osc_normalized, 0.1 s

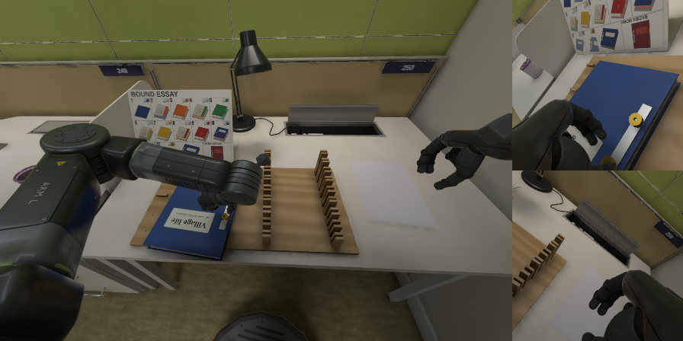R 467 -281 265, 0 0 -100, 99 17 0, 30, tips 15 25 124, 24 69 125, 7 69 126, -10 40 66, -21 39 59. L 405 191 94, 1 0 -100, -39 -92 0, 29, tips 15 -25 125, 24 -69 126, 6 -68 125, -10 -40 66, -21 -39 60. Base. Head 13 40. Camera 130 18 561, 68 17 -72, 22 -98 -3

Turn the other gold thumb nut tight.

[0.000, 0.000, 0.000, 0.000, 0.000, 0.000, 0.38, 0.000, 0.000, 0.000, 0.000, 0.000, 0.000, 0.000, 0.000, 0.000, 0.000, 0.000, 0.000, 0.000, 0.000, 0.000, -0.013, -0.002, -0.022, -0.001, 0.001, 0.117, 0.40, 0.000, 0.000, 0.000, 0.000, 0.000, 0.000, 0.000, 0.000, 0.000, 0.000, 0.000, 0.000, 0.000, 0.000, 0.000, 0.000, 0.000, 0.000, 0.000, 0.000]
